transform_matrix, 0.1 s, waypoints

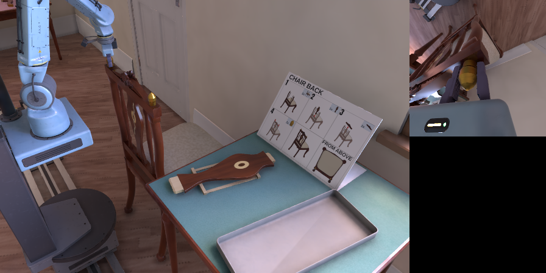R 384 93 981, -1 0 -100, 33 95 0, 28. Base. Camera -69 -1270 1645, 45 64 -62, 81 -58 0
matrix: -0.945 0.326 -0.009 0.384 0.326 0.945 -0.002 0.093 0.008 -0.004 -1.000 0.981; gripper: 0.028
base: 0.000 0.000 0.000

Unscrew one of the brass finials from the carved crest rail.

matrix: -0.997 0.082 -0.006 0.382 0.082 0.997 -0.004 0.092 0.005 -0.005 -1.000 0.981; gripper: 0.000
